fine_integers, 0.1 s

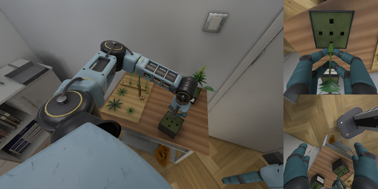R 339 -138 249, 0 0 -100, -87 50 0, 112, tips 19 -66 131, 19 66 131, -19 66 131, -19 -66 131. L 460 165 125, 22 3 -98, -20 98 -1, 6, tips 19 11 129, 19 -11 130, -19 -5 131, -19 5 131. Base. Head 49 50. Camera 105 58 637, 43 49 -76, 75 -66 0
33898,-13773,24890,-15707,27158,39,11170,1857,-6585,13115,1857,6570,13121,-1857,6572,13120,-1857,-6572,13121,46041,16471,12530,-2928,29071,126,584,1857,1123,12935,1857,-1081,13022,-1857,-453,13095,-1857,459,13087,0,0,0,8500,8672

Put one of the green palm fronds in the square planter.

33894,-13768,24892,-15708,27161,24,11170,1857,-6583,13117,1857,6567,13123,-1857,6567,13123,-1857,-6567,13123,46073,16524,11476,-2791,28982,-219,0,1858,-1277,11535,1857,3020,9722,-1857,3506,9579,-1857,-3496,9575,1,21,1,8496,8672
